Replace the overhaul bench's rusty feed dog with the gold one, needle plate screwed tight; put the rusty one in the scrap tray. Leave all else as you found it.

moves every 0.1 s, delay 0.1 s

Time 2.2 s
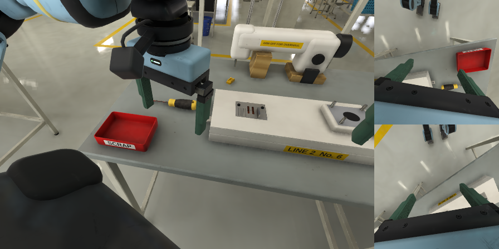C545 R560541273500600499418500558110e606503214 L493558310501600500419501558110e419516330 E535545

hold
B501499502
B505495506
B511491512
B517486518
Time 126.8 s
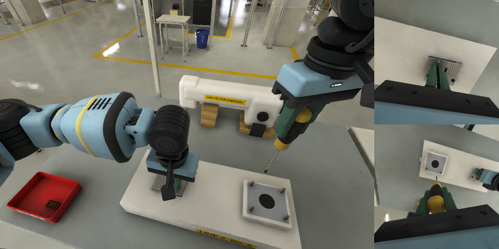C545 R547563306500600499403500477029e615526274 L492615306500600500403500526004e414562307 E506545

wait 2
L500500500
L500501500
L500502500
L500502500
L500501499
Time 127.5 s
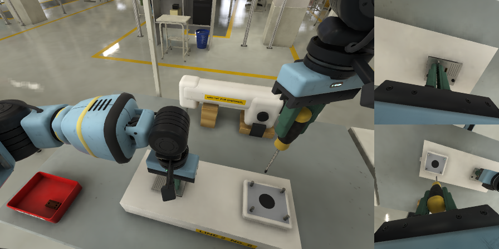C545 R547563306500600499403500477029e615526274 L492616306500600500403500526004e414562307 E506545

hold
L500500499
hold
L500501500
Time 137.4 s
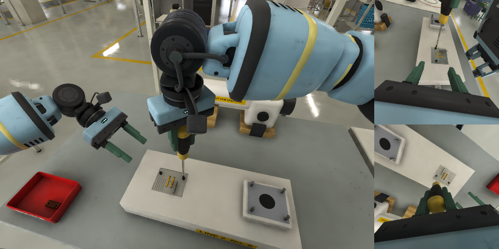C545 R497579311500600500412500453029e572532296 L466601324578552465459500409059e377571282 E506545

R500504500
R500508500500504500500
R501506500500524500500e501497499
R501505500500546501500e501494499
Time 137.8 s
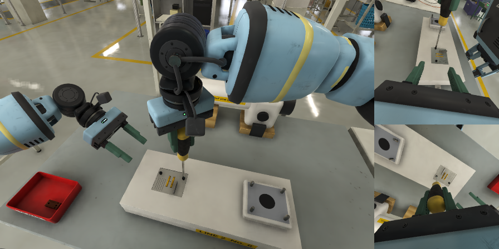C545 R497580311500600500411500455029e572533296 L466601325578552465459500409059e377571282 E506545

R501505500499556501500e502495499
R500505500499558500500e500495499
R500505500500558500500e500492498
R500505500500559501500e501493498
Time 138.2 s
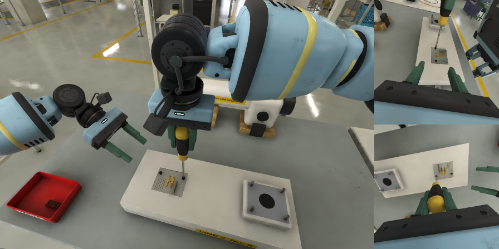C545 R497581312500600500404500530029e572529295 L466601325578552465459500409059e377571283 E506545

R500505499500559501500e501493498
R500505499500559501500e500492498
R500505500500558501500e500492498
R500505500499559501500e499492498
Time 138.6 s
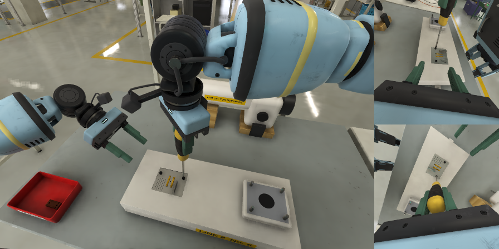C545 R497581311500600501462500593029e572525294 L466601325578552465459500409059e377571283 E506545

R499505500499559501500
R499505499500559500500
R499505499500559500500
R499505499500558501500e498488496
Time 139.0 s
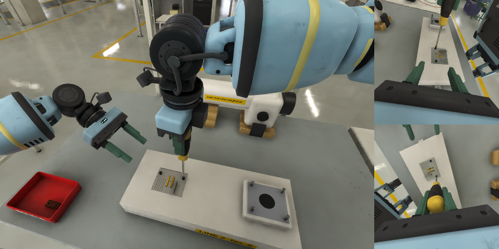C545 R497581311501600500547500588029e571521293 L466601324578552465459500409059e376571283 E506545

R499505500500558501500e497486496
R499505500500559501500
R499505500499559501500
R499505500499559501500
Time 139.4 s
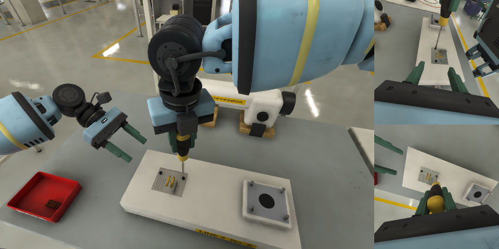C545 R497581311501600500598499520029e570515291 L466601325578552465459500409059e377571283 E506545

R499505500500558501500e494486494
R499505500500558500500e493485493
R499505501499558500500e493486493
R499504501499555501500
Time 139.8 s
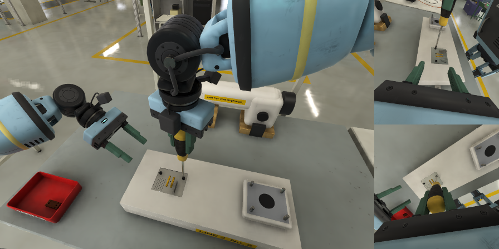C545 R496581311501600500578500437029e568509288 L466601325578552465459500409059e377571283 E506545

R499500500500534501500
R499496499500509500500
R500496499500478500500
R501497500500454500500
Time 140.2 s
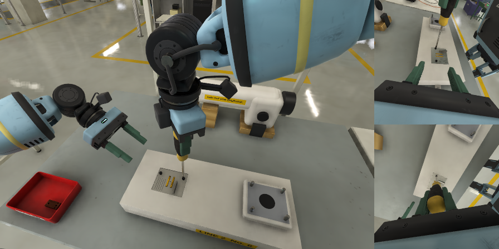C545 R496580311501600500538499408029e566504285 L466601324578552465459500409059e377571282 E506545

R501500500500445500500
R501500500500443500500
R501500500500443500500
R501500500500442500500
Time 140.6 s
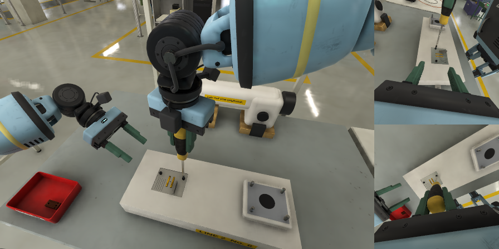C545 R497580311500600500592500461029e569511289 L466601324578552465459500409059e376571282 E506545

R501501500500442500500e504512505
R500501500501442500500
R500500500501443500500
R501500500500442499500
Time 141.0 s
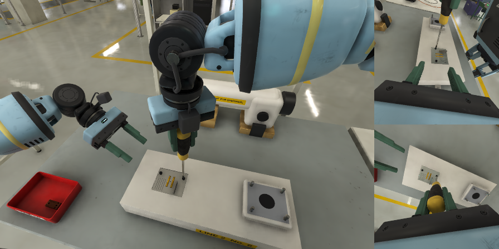C545 R497580311500600500589500545029e571517291 L466601325578552465459500409059e377571282 E506545

R501500501500442499500
R500500501500442500500
R500500501500442500500
R500500501500442500500e499509503
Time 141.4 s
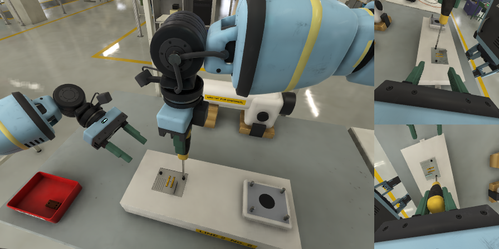C545 R497580311500600500522500598029e572523293 L466601325578552465459500409059e377571282 E506545

R500500501500442499500
R499501500500442499500
R499500500500442500500
R499500500500442500500
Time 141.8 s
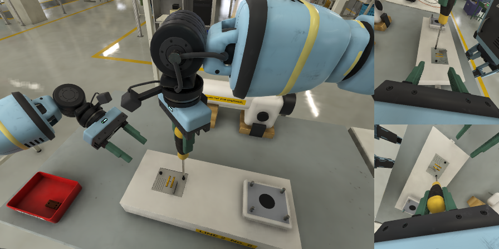C545 R497580311500600500439500579029e572527295 L466601325578552465459500409059e377571282 E506545

R500500500500442500500
R499501500500442499500e500506501
R499500500500442499500
R499500500500446499500
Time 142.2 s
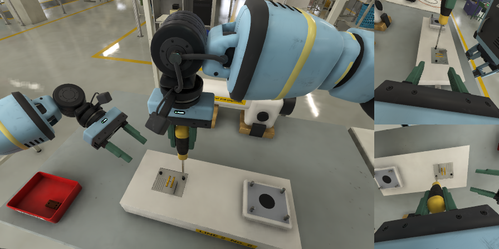C545 R497580312500600500400500504029e572531295 L466601325578552465459500409059e377571282 E506545

R500500500500466500500
hold
hold
R500500500500500500500
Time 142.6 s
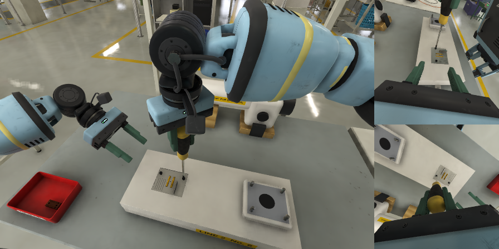C545 R496580312500600500412500453029e572533296 L466601325578552465459500409059e377571283 E506545

hold
R500501500
R500505500
R500508500500504500500
R500506500500524500500
R500505500500546500500
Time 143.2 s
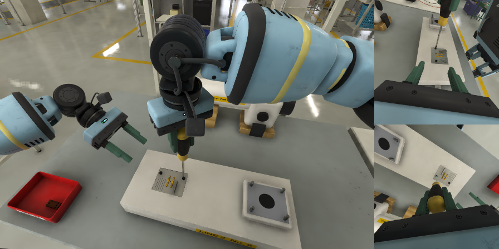C545 R496581312500600500411500455029e572534296 L466601325578552465459500409059e377571283 E506545

R500505500499556500500e501494499
R501505500499558501500e503491498
R501505500499559501500
R500505499500559501500
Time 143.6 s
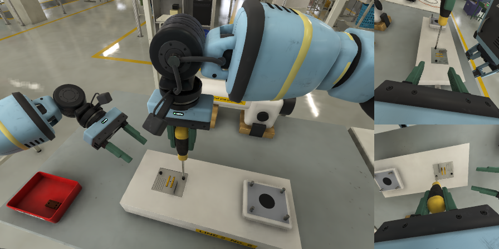C545 R497581312500600500404500529029e572530295 L466601325578552465459500409059e377571283 E506545

R500505499500559500500
R500505499499559501500
R500505500499558501500e500492498
R500505499499558501500
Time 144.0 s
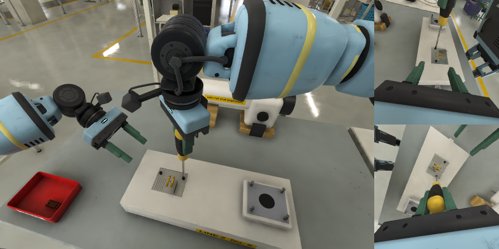C545 R497581312500600500462500593029e573528295 L466601325578552465459500409059e377571283 E506545

R499505499500559501500
R499505499500559500500
R499505499500559501500e499490497
R499505499500559501500e500488496
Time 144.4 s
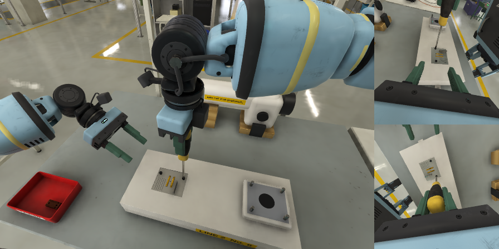C545 R497581311500600500547500588029e572523294 L466601325578552465459500409059e377571283 E506545

R499505499499558501500e497487496
R498505500499558501500e497488496
R498505499500559501500
R498505499500559501500
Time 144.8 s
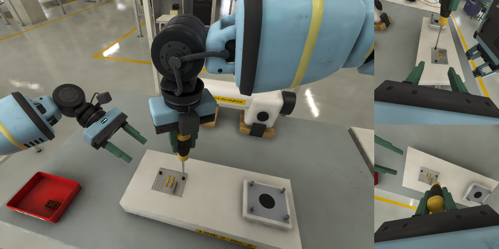C545 R497581311500600500598500521029e571517291 L466601324578552465459500409059e376571283 E506545

R498505500499558501500
R498505501499559501500
R498505500499559501500
R499504500500555501500e493485493
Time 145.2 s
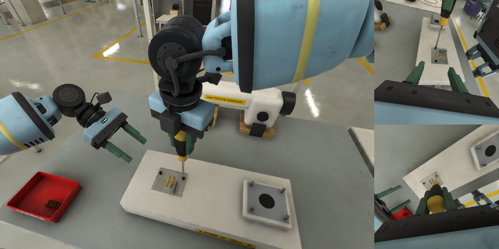C545 R497581311500600500578500438029e569511289 L466601325578552465459500409059e377571283 E506545

R499500500500534501500e495488494
R499496500499508500500
R499496500499478500500
R500497500500455500500
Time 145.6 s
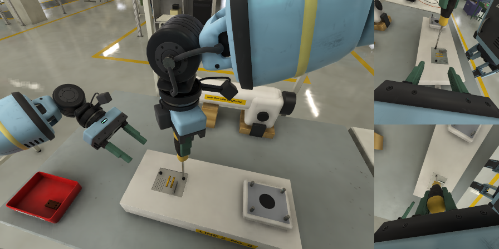C545 R496580311500600500539500408029e567507287 L466601324578552465459500409059e377571282 E506545

R501500500500445500500
R501500500500443500500
R501500500500442500500
R501500500501442500500
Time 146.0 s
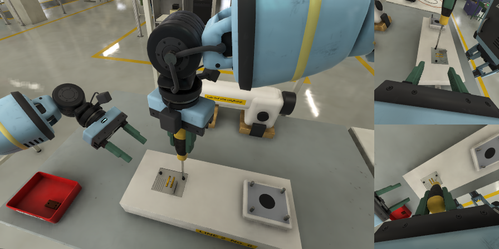C545 R496580311500600499592500460029e570513290 L466600324578552465459500409059e376571282 E506545

R501500500501442500500e503511504
R501500500500442500500
R500500501500442500500
R501502501500442500500
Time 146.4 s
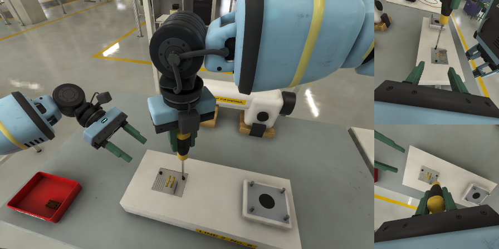C545 R497580311500600500589500545029e572519292 L466601325578552465459500409059e377571283 E506545

R501500501501442500500
R500500500501442500500
R500500500500442499500
R500500501500442499500e499507502
